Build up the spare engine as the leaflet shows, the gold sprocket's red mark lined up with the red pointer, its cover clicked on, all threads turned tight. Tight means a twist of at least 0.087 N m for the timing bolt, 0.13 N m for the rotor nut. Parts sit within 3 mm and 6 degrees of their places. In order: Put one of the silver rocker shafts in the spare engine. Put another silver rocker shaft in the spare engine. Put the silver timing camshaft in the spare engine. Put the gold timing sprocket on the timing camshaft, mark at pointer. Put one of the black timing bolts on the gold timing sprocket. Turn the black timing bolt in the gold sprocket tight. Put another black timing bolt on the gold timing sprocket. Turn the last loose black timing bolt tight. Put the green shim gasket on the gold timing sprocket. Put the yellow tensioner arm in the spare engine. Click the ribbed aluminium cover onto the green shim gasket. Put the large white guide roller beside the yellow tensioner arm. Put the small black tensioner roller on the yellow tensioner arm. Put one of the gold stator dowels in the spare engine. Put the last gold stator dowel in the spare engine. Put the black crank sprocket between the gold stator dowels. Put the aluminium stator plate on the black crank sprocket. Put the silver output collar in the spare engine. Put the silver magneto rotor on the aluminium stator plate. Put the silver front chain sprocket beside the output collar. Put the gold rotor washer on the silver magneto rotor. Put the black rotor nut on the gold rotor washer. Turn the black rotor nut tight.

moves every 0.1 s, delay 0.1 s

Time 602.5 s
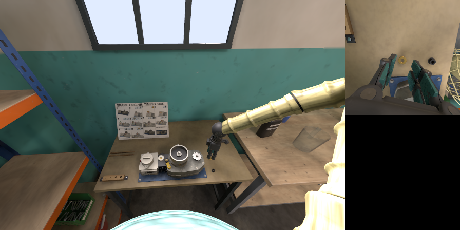C538 R566677365500600500473500404040e639532324

hold
R499501499500500500496
R499508499
R500516500
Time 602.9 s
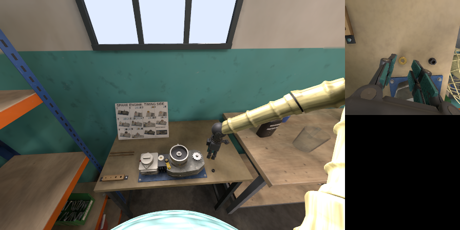C538 R566677365500600500472500404036e638532325

R501520501
R500518500
R500511499
hold
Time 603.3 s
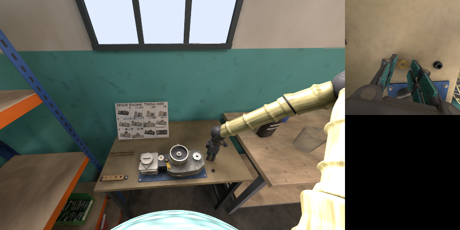C538 R566685365500600500473500404036e635536329

hold
hold
R499500500
R499502500
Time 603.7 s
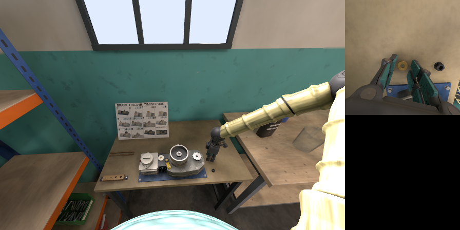C538 R566685365500600500473500404036e635536329

R499504500
R500505500e502506501
R500505500
R500500500
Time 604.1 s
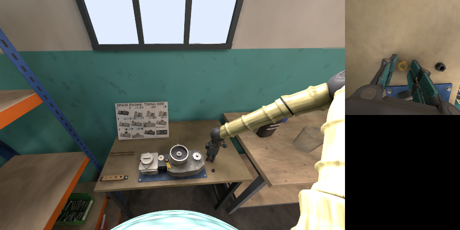C538 R566686366500600500473500404036e636537330

hold
hold
hold
hold
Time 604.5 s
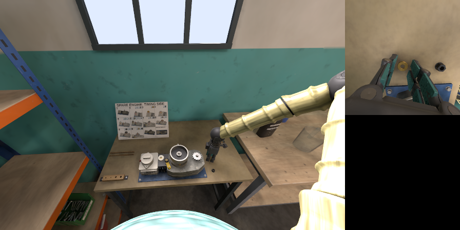C538 R566686365500600500473500404036e636537329

hold
Re499497500
R500499500501501500464
hold
hold
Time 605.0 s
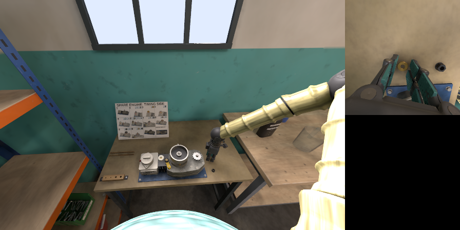C538 R567686365500600501472501404023e635536329

hold
hold
hold
R499485499
R499469499500501500500
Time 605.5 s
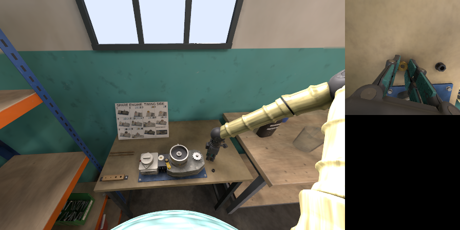C538 R566684365500600501472501404022e636535328

R496455498500502500500e510476478
R492447498500503500500e510474475
R486445497499503500500e504471478
R480447496499503500500e496471483
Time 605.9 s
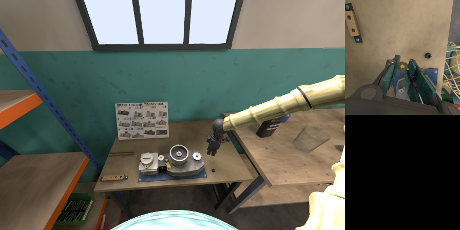C538 R563663365499600501468501405022e639523318

R469454493499503500500e487473492
R459461491500504500500e478475502
R452473490500504500500e468478513
R447484489499503500500e460481521
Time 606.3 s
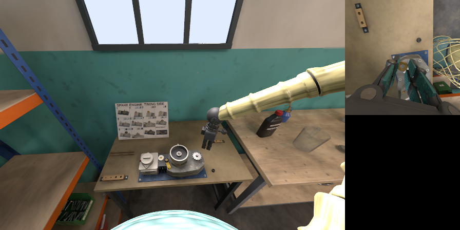C538 R547646361500600502463502407022e630512318

R444494489499503500500e454486526
R443499488500503501500e451489527
R442502487500504501500e448491527
R445505488500504501500e448495526
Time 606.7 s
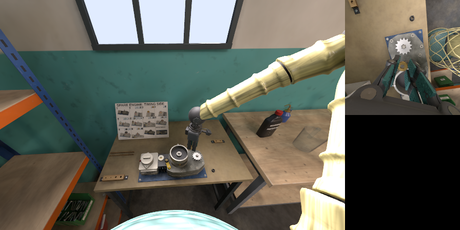C538 R523645356500600501458501409022e608506329

R457510491e457500522
R471513494500502501500e470504517
R486509497e485504509
Re496502503
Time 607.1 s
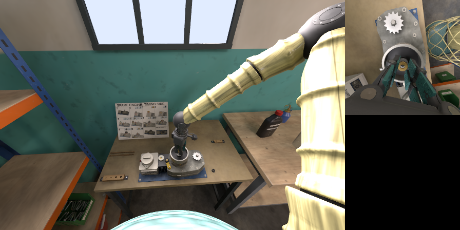C538 R510649353500600501455501411022e594506336

hold
hold
R499501500
R500503501
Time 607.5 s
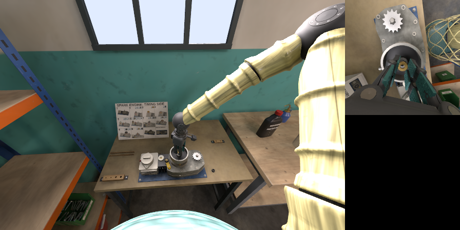C538 R510649353500600501455501411022e594506337

R500504501
R500505501
R500506501
R500506500
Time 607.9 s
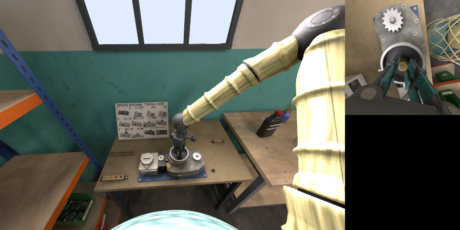C538 R510651354500600501455501411022e593507338

R500505500
R500505500
R500506500
R500506500
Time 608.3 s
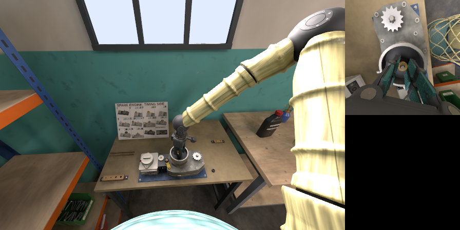C538 R510654354500600501455501411022e592508339

R500504500
hold
R500500500
hold
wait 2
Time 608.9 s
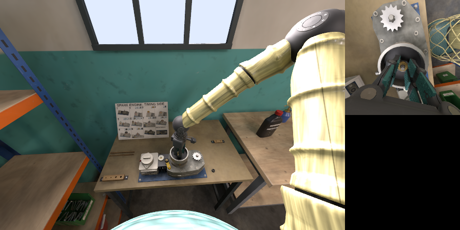C538 R510654354500600501455501411022e591509339

hold
hold
R500500500500500500510
R500500500500500500508
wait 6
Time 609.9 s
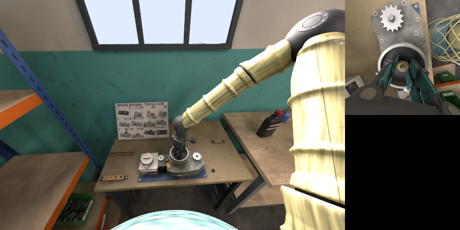C538 R510655354500600501455501411030e591509339

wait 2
R499487500
R502475499500498500500
R515476496500491500500e528493483
R530485494499484500504e542501482
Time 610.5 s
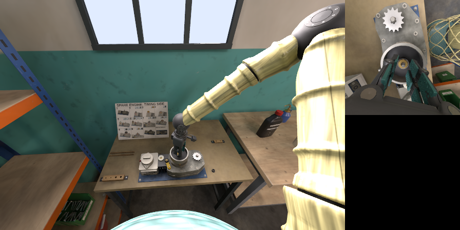C538 R512648353500600501458501409030e598505334

R541493493499478500500e550507479
R546498492500475499500e552510477
R547500490500474499500e552512474
R547500491500474499500e551513471
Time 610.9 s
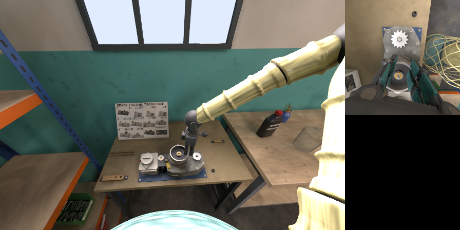C538 R529645350499600501490501400034e620509324

R547503491500474499500e549515470
R547506491500474499500e546517470
R545513491499474499500e542520473
R542520492500474499500e535522477
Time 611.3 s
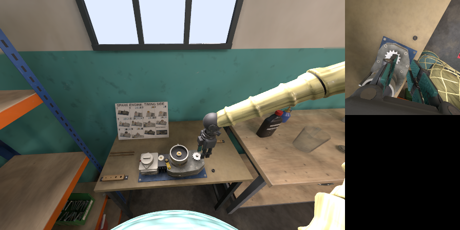C538 R549647346499600500529501404034e641517311

R535529493500474499500e526523486
R529536494500474498500e516524497
R521543496500474498500e506523509
R513544498500475499500e499521517
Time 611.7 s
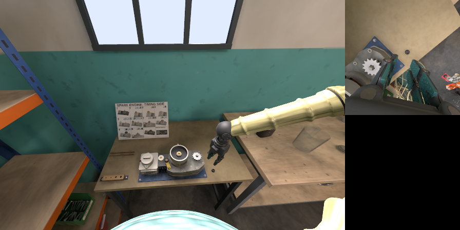C538 R564660344500600500564500423034e650528309

R507537499500479499500e495517519
R503527499500484499500
R500515499501491500500
hold
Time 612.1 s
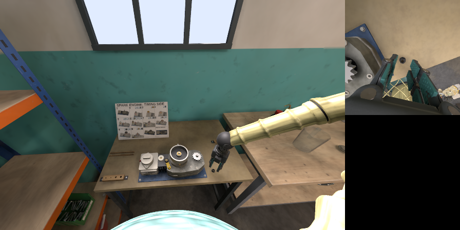C538 R567675343501600499583499444034e647533315

hold
hold
R500505500500505500500
R500511499500509500500
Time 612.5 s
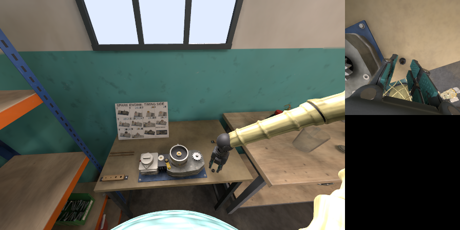C538 R567676343500600500583500444034e648534316

R500514499500510500500
R499514499500509500500
R499515499500506500500e500513507
R499516499e500513507
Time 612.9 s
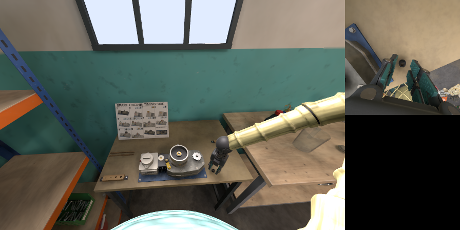C538 R566682343500600500574500433034e647539319

R500510499
R500503499
hold
R499499500500500500465
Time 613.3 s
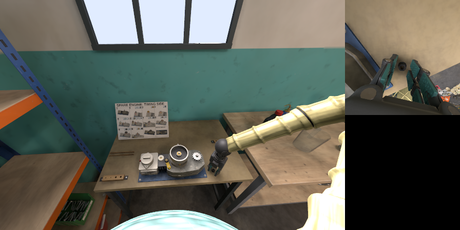C538 R567685342500600500574500432034e647541320

hold
R500500500
hold
hold
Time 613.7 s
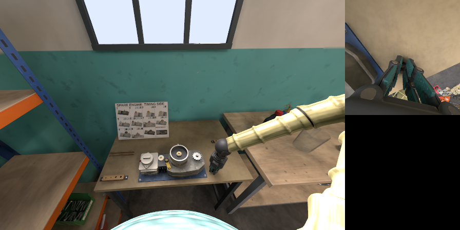C538 R567685342500600500574500432013e647541320

hold
R499487500
R499472500500498500500e505482485
R498459499500491500500e505474479
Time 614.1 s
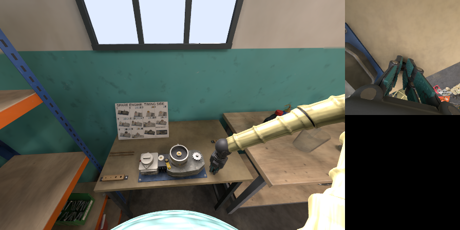C538 R566682342500600500574500433013e648537316

R496453500500484499500e503469478
R491450501500479499500e499468480
R486452503499477500500e495470484
R478456505499476500500e488472494
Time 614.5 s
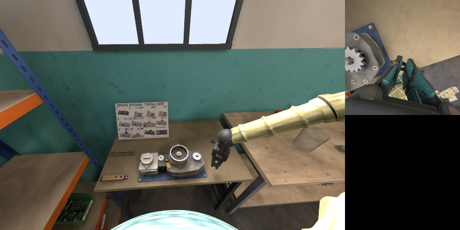C538 R564662343500600501588500453013e648524308

R470461506499475499500e481477505
R461469508499475499500
R456478509499476500500
R452487509500476501500
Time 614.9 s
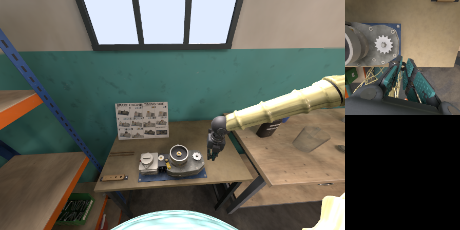C538 R550646346501600499599499488013e637514314

R450494510500476501500e462495533
R450498510500476501500e462501534
R450501510500476501500e460502533
R450504511500476501500e458504532
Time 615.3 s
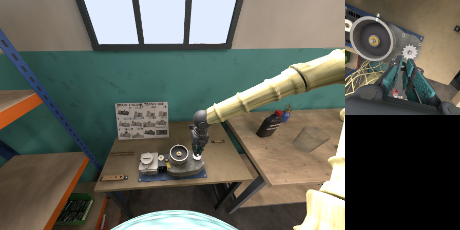C538 R530644350502600500597499524013e618512328

R451506510500476501500e459507531
R462510507500481501500e468510525
R476513505500487501500
R489510502500493501500
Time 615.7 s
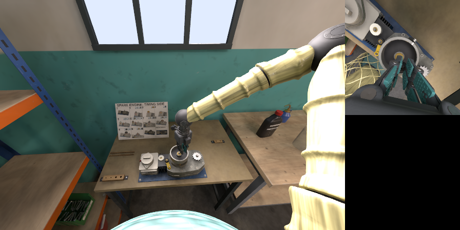C538 R512647353502600499585499553013e604516339

hold
R499500499
hold
hold
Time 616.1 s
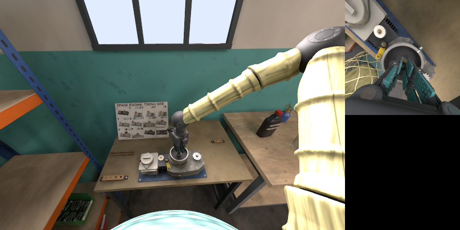C538 R510649354501600499583500556013e603516340

R500502500
R501504499
R501506498
R500506499501500500500
